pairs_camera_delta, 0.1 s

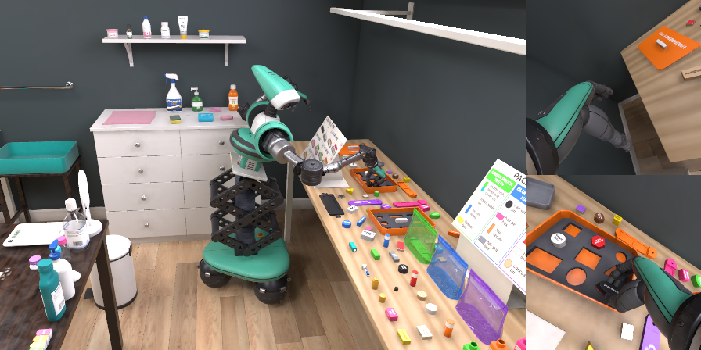R 559 45 2127, -21 80 56, 97 9 24, 19, tips 15 30 124, 23 63 125, 6 63 125, -10 43 56, -22 41 51. L 256 -431 2741, -2 91 42, -97 9 -23, 96, tips 15 12 123, 21 -106 124, 4 -106 125, -13 -107 122, -28 -104 102. Base. Camera 953, 2 -91 -42

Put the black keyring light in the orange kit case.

R: position x=+0 y=+2 z=+0 rotation rx=-4.1 ry=+0.3 rz=-1.5 grip=-15 thumb thumb_x=+1 thumb_y=+13 thumb_z=-4 index index_x=-1 index_y=-7 index_z=-2 middle middle_x=+0 middle_y=-7 middle_z=-3 ring ring_x=+0 ring_y=-1 ring_z=+0 little little_x=+0 little_y=+0 little_z=+0 | L: position x=+0 y=+0 z=+0 | base forward=+0 left=+0 turn_left=+0.0
